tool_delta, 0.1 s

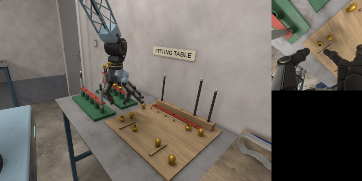R -78 335 707, 4 100 0, 100 -4 -4, 45, tips 0 -35 176, 30 124 157, 0 33 178, -30 125 157. Camera 466, 1 36 93, 100 -4 0

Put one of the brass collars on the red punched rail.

R492515537500500507501t500500500i500500500m500500500r500500500
